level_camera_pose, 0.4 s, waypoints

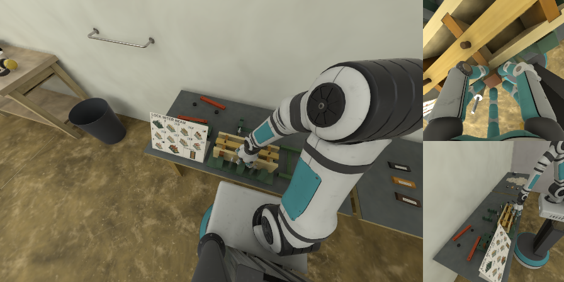R 193 763 329, 4 99 12, -31 13 -94, 38, tips 0 -28 146, 26 -9 147, 15 22 146, -16 21 146, -26 -8 147. Base. Camera 949, 0 86 50, 100 0 0
R548691332504599512469513406038t500500500i500500500m500500500r500500500l500500500 B500500500

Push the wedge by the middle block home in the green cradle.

R548686332500600501468501405020t500511500i490503500m494492501r506492501l510503500
